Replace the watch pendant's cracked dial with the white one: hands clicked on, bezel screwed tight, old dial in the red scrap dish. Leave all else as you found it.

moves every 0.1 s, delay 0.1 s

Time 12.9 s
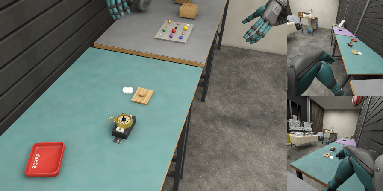C539 R480621538540584464478471407096t515488623i521606624m504606625r487607622e495645641 L599623506435574517517492598096t515512623i521394624m504394625r487393622e667643585

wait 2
Li501500500r500511501
Li502500500m501500500r500542494
Lm502500500r502563467
Lr503549448
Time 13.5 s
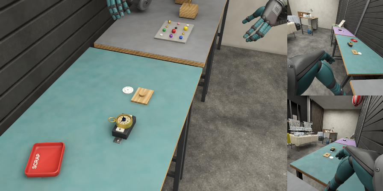C539 R480621538540584464478471407096t515488623i521606624m504606625r487607622e495645641 L599623506435574517517492598096t515512623i523395624m505394625r488439612e667643585

Li501500500r502521457
Lr501502478
Lr500500492
Lr500500497
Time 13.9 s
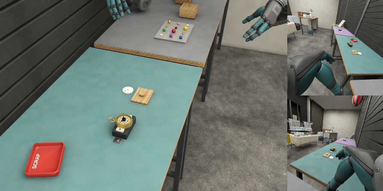C539 R480621538540584464478471407096t515488623i521606624m504606625r487607622e495645641 L599623506435574517517492598096t515512623i524395624m506394625r490460567e667643585

B502500500
B508500500
B515500500
B523500500
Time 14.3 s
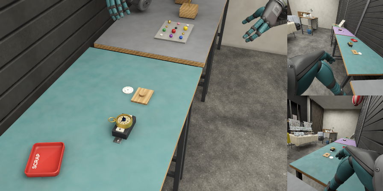C539 R479622536540584465478471407096t515488623i521606624m504606625r487607622e494645638 L598623503435574517517492598096t515512623i524395624m506394625r490460566e666643582

B531500500
B538500500
B544500500
B549500500
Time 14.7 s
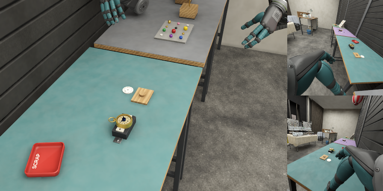C539 R473622521540584464478471407096t515488623i521606624m504606625r487607622e489645623 L593623488435574517517492598096t515512623i524395624m506394625r490460566e660643567

B554500500
B559500500
B563500500
B567500501
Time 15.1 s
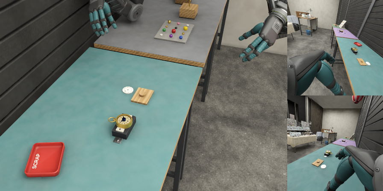C539 R465621496540584464478471407096t515488623i521606624m504606625r487607622e481645599 L584623464435574517517492598096t515512623i524395624m506394625r490460566e652643543

B569500501
B570500500
B571500500
B571500500
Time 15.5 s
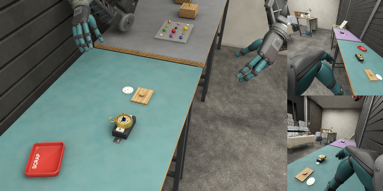C539 R454621463540584465478471407096t515488623i521606624m504606625r487607622e470645570 L573623431435574517517492598096t515512623i524395624m506394625r490460566e642643514

B570500500
B568500500
B566500500
B563500500
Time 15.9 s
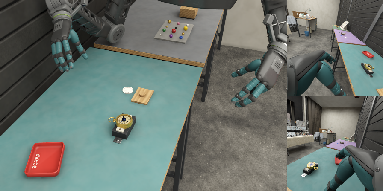C539 R445621439540584464478471407096t515488623i521606624m504606625r487607622e460645541 L564623406435574517517492598096t515512623i524395624m506394625r490460566e632643486

B558500500
B553500500
B548500500
B542500500
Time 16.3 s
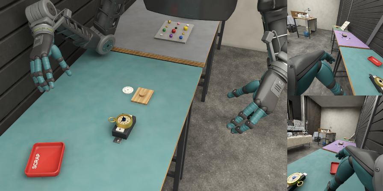C539 R437621416540584465479471407096t515488623i521606624m504606625r487607622e453645519 L556623384435574517517492598096t515512623i524395624m506394625r490460566e624643463

B535500500
B528500500
B521500500
B514500500
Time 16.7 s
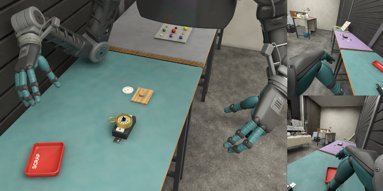C539 R432621403540584465479471407096t515488623i521606624m504606625r487607622e448645506 L552623370435574517517492598096t515512623i524395624m506394625r490460566e620643451

B506500500
hold
hold
L491502506495503491500t500491501i500512501m500509500 B500500500
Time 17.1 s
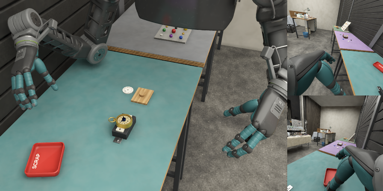C539 R432622403540584465479471407096t515488623i521606624m504606625r487607622e448645505 L551624371437575517517493598096t515512623i524395625m506394625r490460566e619643449

L480503510490507480500t500488501i500515501m500512500
L471504515487510471500t500486501i500513500m500512500e504490463
L466506520486513466500t500488500i500504500m500512500e490491453
L463507522485522468500t500495500i500505500m500505500e488487450
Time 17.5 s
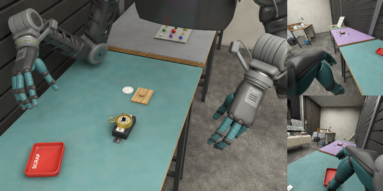C539 R432622402540584465478471407096t515488623i521606624m504606625r487607622e448645505 L542626376472596508530500596072t515496625i524410625m506409625r490460566e620640435

L462509522487532473500t500495500m500505500e490483454
L468509520491542483500t500493500r500500499
L473508517497549494500t500499500m500501500
L476507516501551500500t500501500m500502500
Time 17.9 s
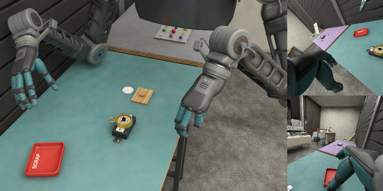C539 R432621402540584465479471407096t515488623i521606624m504606625r487607622e448645505 L528630384501600499578499563061t515490624i524414625m506413625r490460566e618633420

L477506515501551501500t500502500
L476505514501552502500e488493483
L476505514502552502500e478495481
L476505515502551501500e470494478
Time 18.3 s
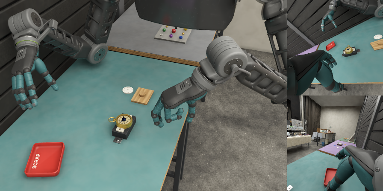C539 R432621402540584465478471407096t515488623i521606624m504606625r487607622e448645505 L519633390501600499600499490062t515492624i524414625m506415625r490460566e614630413

L476505515501551501500e464492477
L476505515501551501500
L477505515501551501500e460481473
L477505514501551501500e464466465
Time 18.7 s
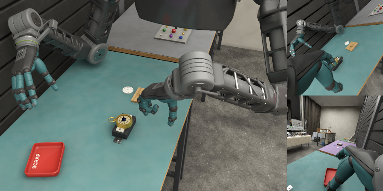C539 R432621403540584465478471407096t515488623i521606624m504606625r487607622e448645505 L508635397500600500564500423062t515492624i524414625m506415625r490460566e597624402

L477506513500551500500e464453462
L478506513500551500500e459447466
L477506514501551501500e452445474
L477506514501551501500e446446484
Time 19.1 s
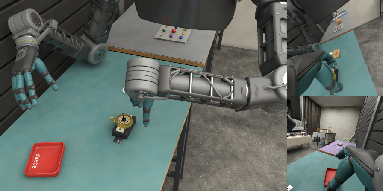C539 R432621402540584465478471407096t515488623i521606624m504606625r487607622e448645505 L497638404500600500482500402062t515492624i524414625m506415625r490460566e579602387

L478506514500550501500e442445494
L479505514500549500500e443450505
L480505512500547500500e449466514
L484509510500536500500
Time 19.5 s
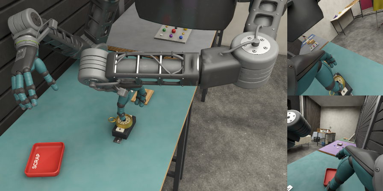C539 R432621402540584465478471407096t515488623i521606624m504606625r487607622e448645505 L489640409500600500427501432062t515492624i524414625m506415625r490460566e554582389

L490512507500522500500
L496510503500511501500
hold
hold
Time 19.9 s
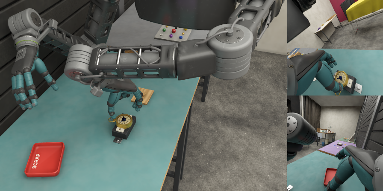C539 R432621402540584465479471407096t515488623i521606624m504606625r487607622e448645505 L486644411500600500414500449062t515492624i524414625m506415625r490460566e548583392

hold
hold
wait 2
L498509500
L496517499
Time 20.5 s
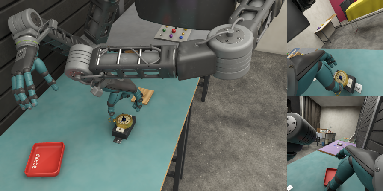C539 R432621402540584465478471407096t515488623i521606624m504606625r487607622e448645505 L486645411500600500414500449062t515492624i524414625m506415625r490460566e548584393

L497519500
L499516499
L500509500
L500503500
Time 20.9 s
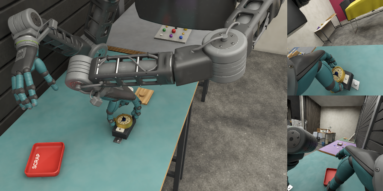C539 R432621402540584465478471407096t515488623i521606624m504606625r487607622e448645505 L485652411500600501414500449062t515492624i524414625m506415625r490460566e547587394

hold
Lt500494500i500506500m501506500
Lt500488500i500512500m501512500
Lt500489500i500512500m500512500
Lt500489500i500511500m500511500
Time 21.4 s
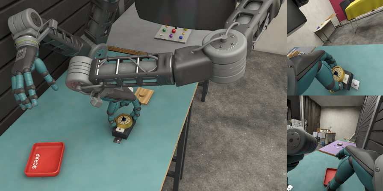C539 R432621402540584465478471407096t515488623i521606624m504606625r487607622e448645505 L485652411500600500414500449047t515485625i524423625m507423626r490460566e547587394

Lt501482497i499507499m499508497r500499499
Lt503461488i498516496m499517493r500500497
Lt506447476i497525492m499525489r500500497
Lr500500497
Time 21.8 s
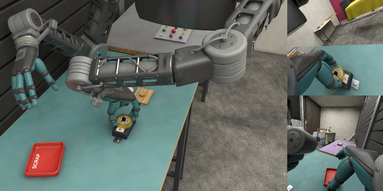C539 R432621402540584465478471407096t515488623i521606624m504606625r487607622e448645505 L485652411500600500414500449042t515482625i524425626m506424625r490460563e547587394

Lt506447475i497530491m500530488r500500497
Li497530490
Lt505448475m499529488r500499497
Lt504451478i496527492m498527489
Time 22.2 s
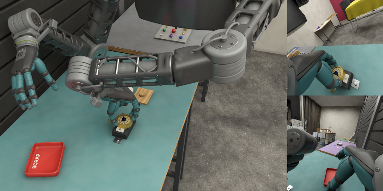C539 R432621403540584465478471407096t515488623i521606624m504606625r487607622e448645505 L485652411500600500414500449042t516482625i525425625m508425625r490459560e547587394

Lt503454482i496524494m498525491r500499497
L501500499500491500500t502459485i497522494m499522492
L501500500500476500500t502460486i497521495m499521493r500499498e512503493
L500500500500461500500t504461487
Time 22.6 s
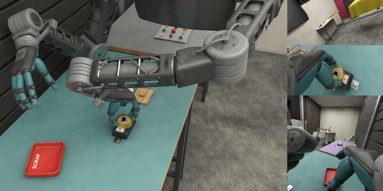C539 R432621402540584464478471407096t515488623i521606624m504606625r487607622e448645505 L485652410500600500429500430042t509482624i525426625m507424626r490458556e550588393

L499500501500450500500t509462488i497518495m499521493r500499499
L499500502500444500500t513464489m499521493e543510483
L498500501500442500500t512464489i496517496m499520493
L499500500500443500500t508462487i496518495
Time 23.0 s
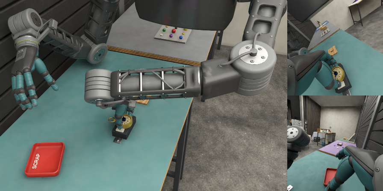C539 R432621402540584464478471407096t515488623i521606624m504606625r487607622e448645505 L484652411500600500504500400043t516483625i524425625m506426625r490457556e566592386

L501501500500443501500t505457484i496522494m499521492e553502488
L501501500500446501500t505453481i497524493m500523491
L501500500500451500500t505451479i497526492m500524490
L500500501500455500500t505450479m500525490
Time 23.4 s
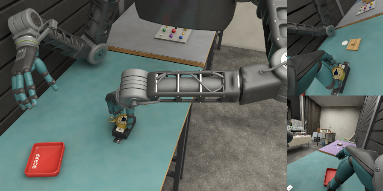C539 R432621402540584465478471407096t515488623i521606624m504606625r487607622e448645505 L485652411501600500567499426042t514483624i524426625m506425625r490457556e586592383

L500500500500459501500
L500500500500461500500t508452480i497524493m500524491e517502501
L500500500500462500500t507454482i497523494m500523492
L500500501500461500500t507455483m500522492
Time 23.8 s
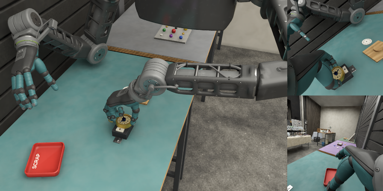C539 R432621402540584465479471407096t515488623i521606624m504606625r487607622e448645505 L484652410500600500597500476042t514483624i525426625m506426625r490457556e595592383

L500500501500460500500t507456484i496522494
L499501501500457500500t507458484i496521494m500522492
L499501500500451499500t508459486i496520495m500521493
L500501500500445499500t510459486i496519496e470529514
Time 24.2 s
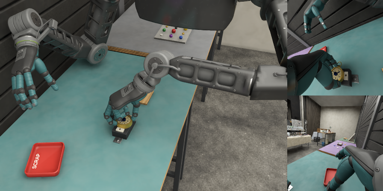C539 R432621402540584465478471407096t515488623i521606624m504606625r487607622e448645505 L484652410500600501592500540042t514483624i524426625m505426625r490457556e593602386

L500500501499443499500t508457485i497521495
L499500501499444499500
L499500501499450499500e456523522
L499500501499456499500t504457485i498522494
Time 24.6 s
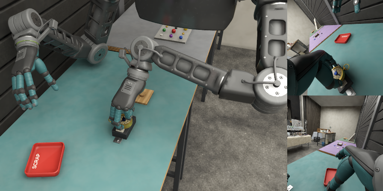C539 R432621402540584465478471407096t515488623i521606624m504606625r487607622e448645505 L485652410499600500527500596042t516483625i523425626m505426625r490457556e576613394

L499500502500460499500e460490505
L499500502500466499500e459456486
L499500500500471499500t506458485i497523494m501522492e461444484
L500500500500477499500t504475494i498513497m501513496e471458492
